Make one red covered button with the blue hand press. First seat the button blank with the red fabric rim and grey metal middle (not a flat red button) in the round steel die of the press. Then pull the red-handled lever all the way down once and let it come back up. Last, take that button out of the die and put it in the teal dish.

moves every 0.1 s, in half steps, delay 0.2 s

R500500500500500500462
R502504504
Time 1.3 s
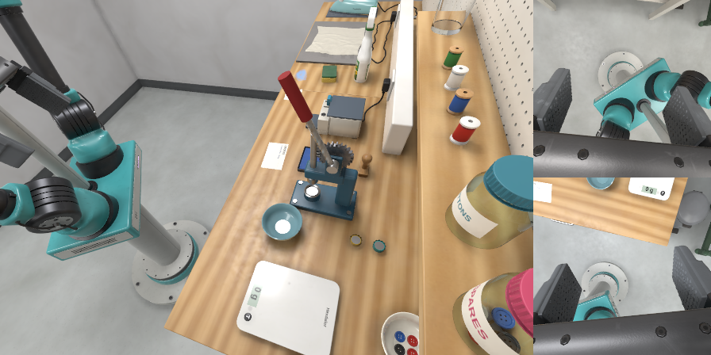C552 R419550315549587500505497400094 L382536429534591476456493410094

R506508509500502500500
R514518519499506502500
R521528530499510502500
R531542544499512502500
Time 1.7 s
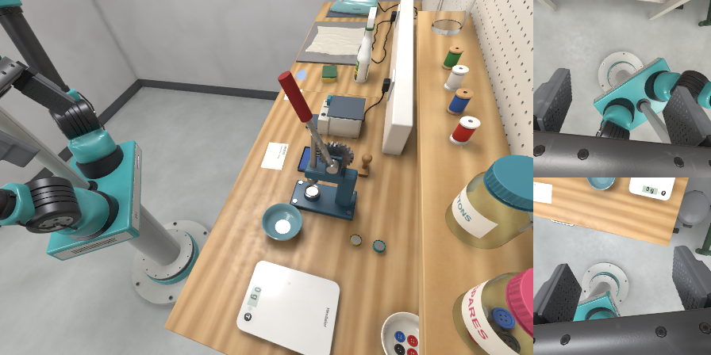C552 R421552317549587499503497400094 L382536429534591476456493410094

R539554557499514504500
R545560566499518504500
R547562567499518502500
R545562566497518501500
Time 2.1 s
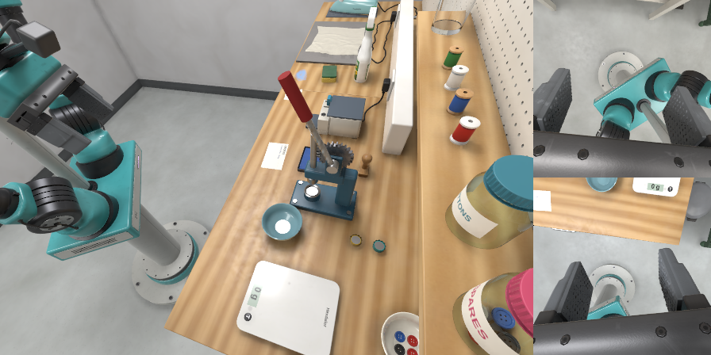C552 R430564330546589492490496401056 L382536429534591476456493410094

R545562566499518502500
R545562566499516502500
R545560563497514501500
R547562567498516499500
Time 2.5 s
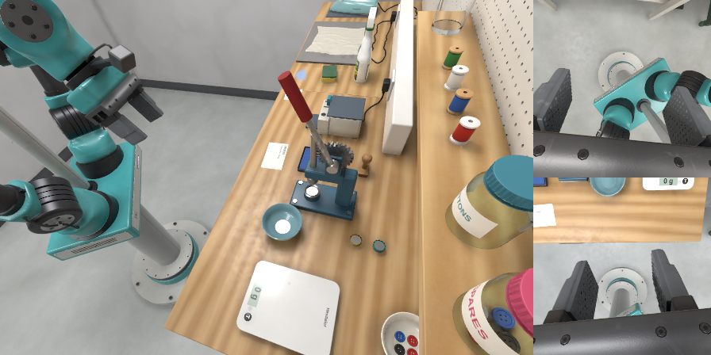C552 R439576343544589486479495402056 L382536429534591476456493410094

R548562570498516499500
R545560566498514499500
R545562566498514499500
R547562567499514497500
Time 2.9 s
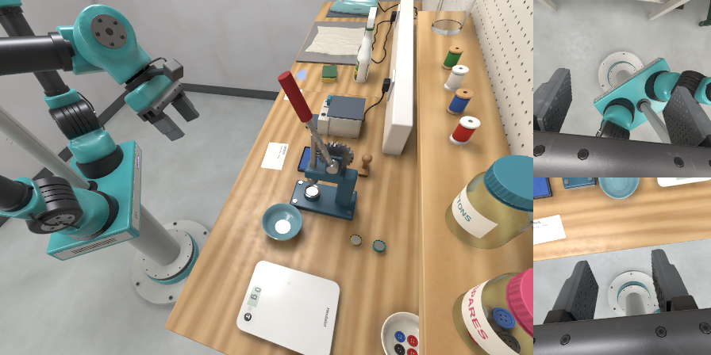C552 R449589358542588479468493406056 L382536429534591476456493410094

R547562567499514497500
R547562567499514497500
R547562567499512497500
R547562567499512497500
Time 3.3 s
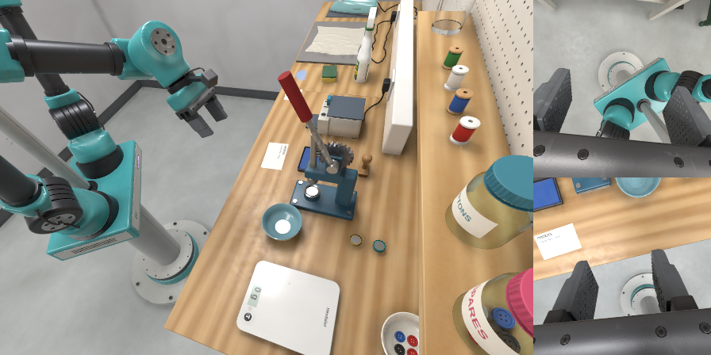C552 R461605374541587474456493410056 L382536429534591476456493410094

R548564570499512497500
R546562568501510496500
R547560567501510496500
R547560567501510496500
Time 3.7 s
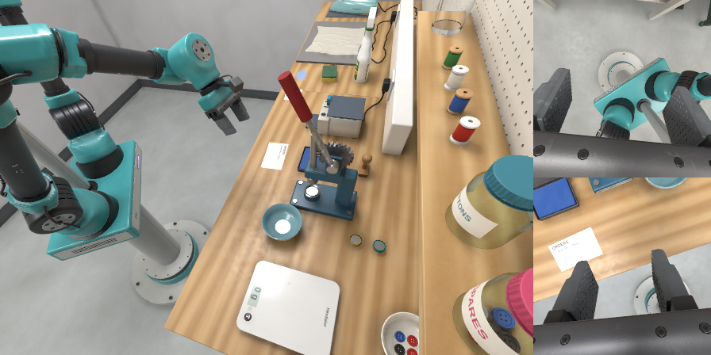C552 R471618389540586470449494414056 L382536429534591476456493410094

R547560567501510496500
R546562564501510496500
R545562559502510497500
R545562544502508497500
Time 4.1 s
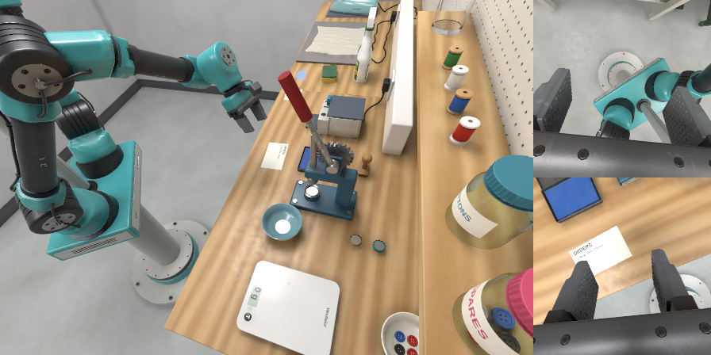C552 R481632403540585467442496419056 L382536429534591476456493410094

R545562527502508497500
R541560508502508497500
R537558491502506497500
R532550480501504498500
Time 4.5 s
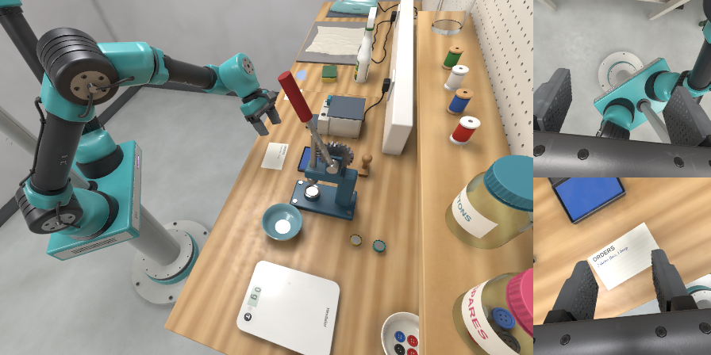C552 R490643409540585466437498422056 L382536429534591476456493410094

R528542480501504498500
R518528483
R511518491501502498500
R506510494
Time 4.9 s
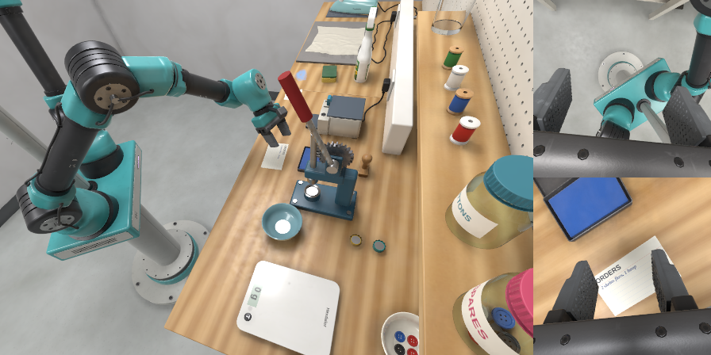C552 R496652405540585465435499424056 L382536429534591476456493410094

hold
hold
R500502500500500500486
R499510502
R499522502
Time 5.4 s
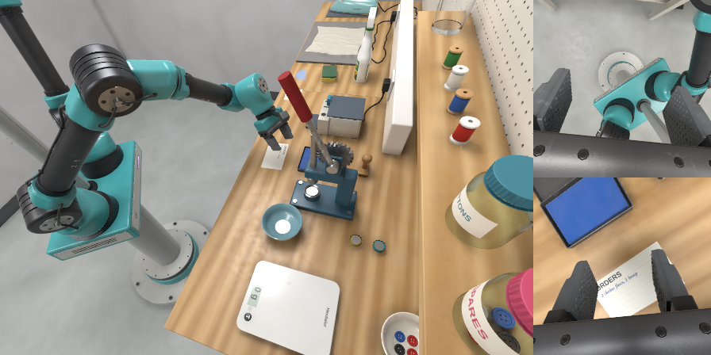C552 R497654404540585465435500424056 L382536429534591476456493410094

R499540502
R498554503
R498554503
R499546502
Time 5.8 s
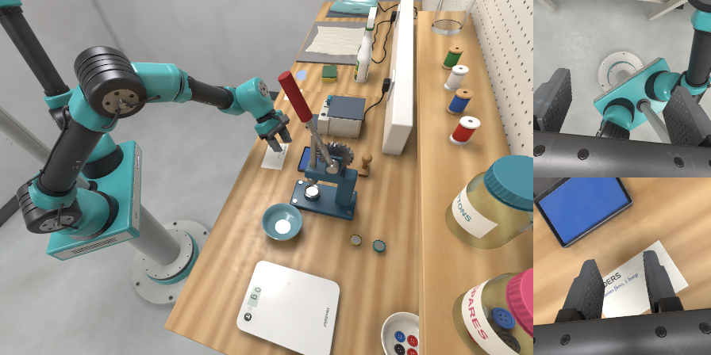C552 R496662405540585465434500424042 L382536429534591476456493410094

R500532500
R499522502
R500512500
R500508500
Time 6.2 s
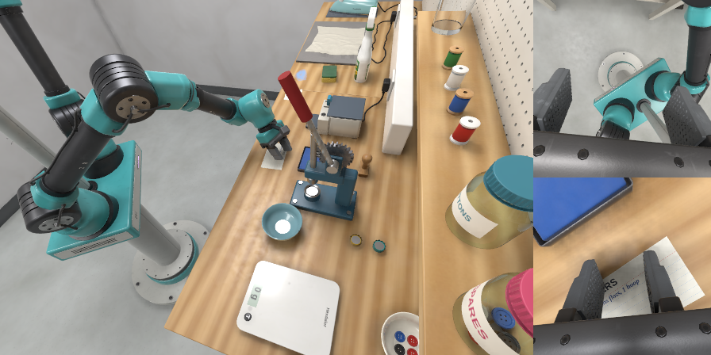C552 R496669405540585465434500424042 L382536429534591476456493410094

R500504500
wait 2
R500504500
R500506500
R497508501
R492508502
R482508505
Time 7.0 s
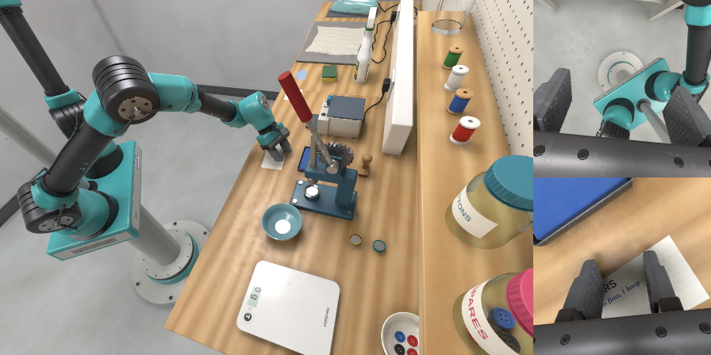C552 R496670405540585466435500424042 L382536429534591476456493410094

R473508508
R466508511
R463508512
R461508512
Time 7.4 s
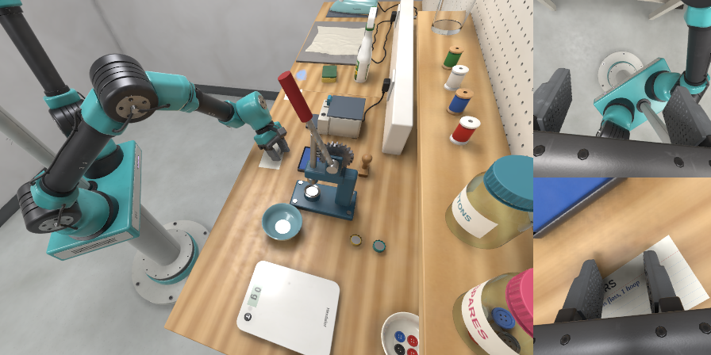C552 R492670406541585466434501424042 L382536429534591476456493410094

R458508513
R458508513
R459508511
R462508511499500502500
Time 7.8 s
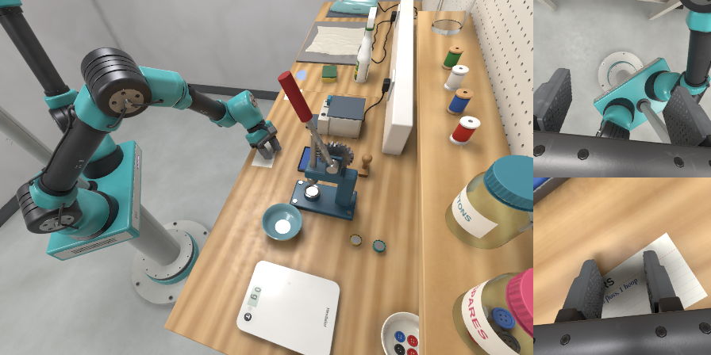C552 R484670409541585466435501424042 L382536429534591476456493410094

R463508512
R469508511
R477508506
R486508503
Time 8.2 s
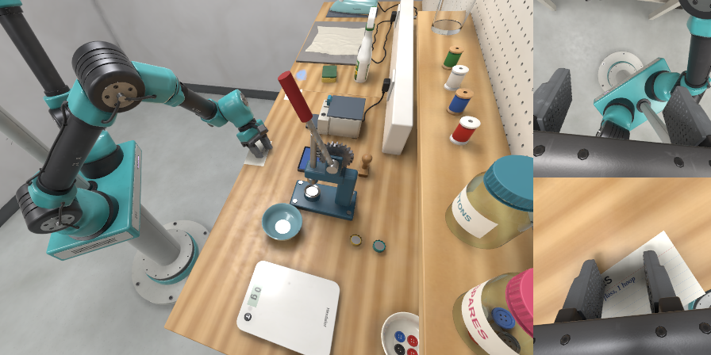C552 R477670412541584466435501424042 L382536429534591476456493410094

R492508502
hold
hold
hold
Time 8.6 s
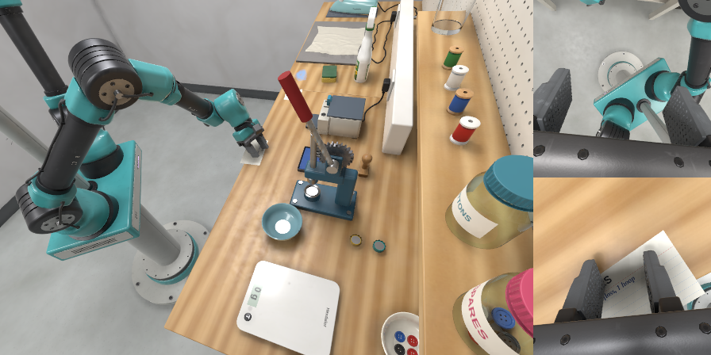C552 R475670412541585465434501424042 L382536429534591476456493410094

R500496500
R497490501
R494472501498506499500
R489456502497514493486
R481444504495528485500
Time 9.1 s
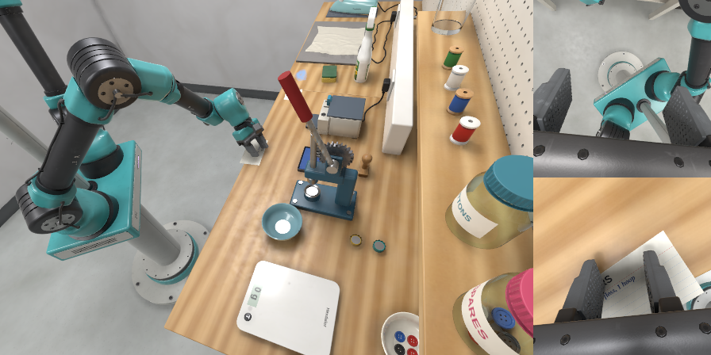C552 R474669412540585465434500425042 L382536429534591476456493410094

R470444506495542478500
R464448515494550470500
R461458522491556463500
R461478534491556456500
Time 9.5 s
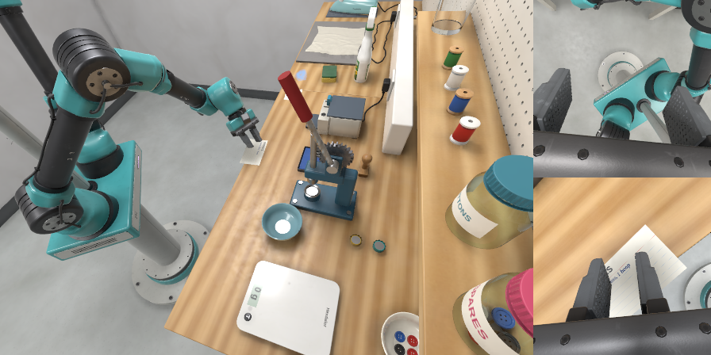C552 R469657413541578453418508443028 L382536429534591476456493410094

R461496544491552451500
R465510549491546448500
R467516555493542445500
R469518554492538442500
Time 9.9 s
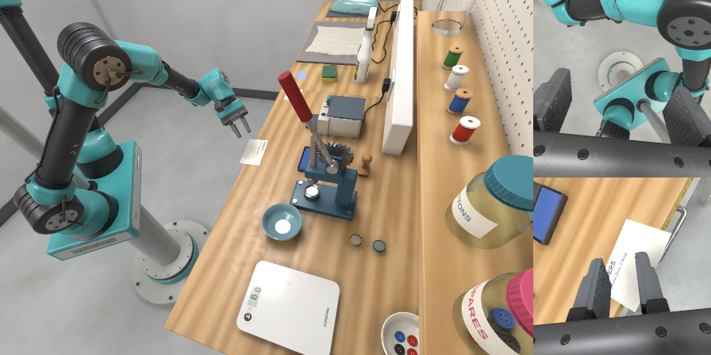C552 R460654423542558430411541481028 L382536429534591476456493410094

R469520554492534440500
R478528545493530438500
R486534532494526436500
R500542514496520437500
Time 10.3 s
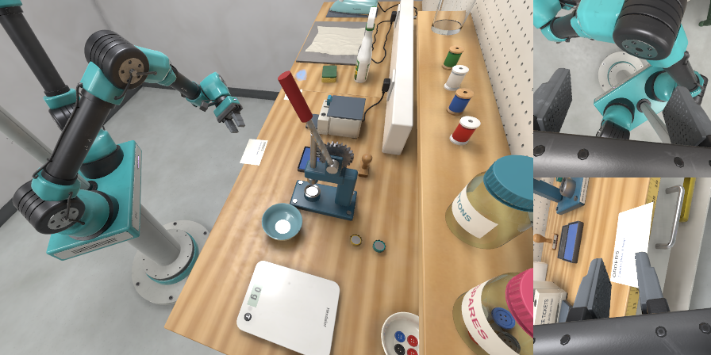C552 R454657433543538418431572497028 L382536429534591476456493410094

R509550504496514437500
R516554494496510437500
R518548488494506443500
R520536484496504459500
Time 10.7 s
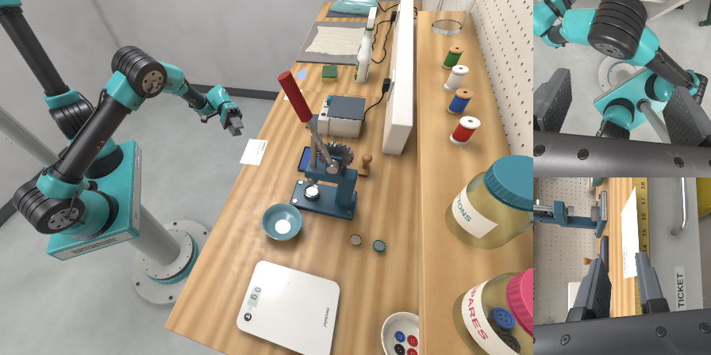C552 R454667436543515411472596502028 L382536429534591476456493410094

R519522482498502474500
R520508480
R520504477499500497500
R517500478
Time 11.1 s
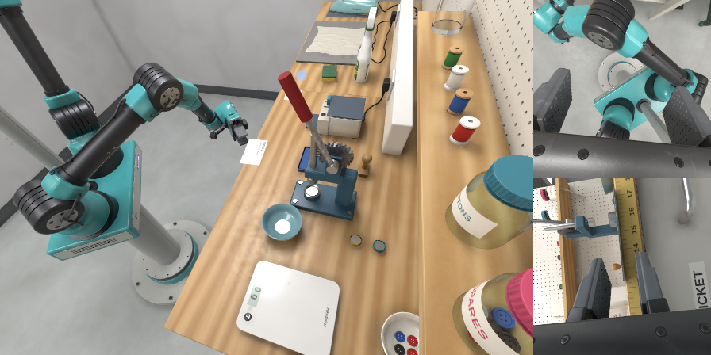C552 R459674433543501410499600500028 L382536429534591476456493410094

R516500479
R513500484
R508500491
hold
